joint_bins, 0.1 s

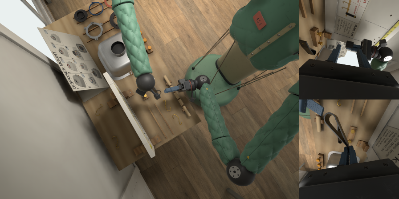R joints 87 38 -106 112 78 -80 139, 680 -112 181, 0 -11 -99, 88 46 -5, 4. L joints 66 28 -123 124 -46 -94 25, 578 -36 165, 95 -30 3, 0 11 99, 50. Torso joints 783. Base. Camera 769 112 1261, -7 -14 -99, -86 51 -1

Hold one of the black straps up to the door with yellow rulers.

128 128 128 128 128 128 128 1 129 128 129 126 129 130 128 116 128 128 128 128
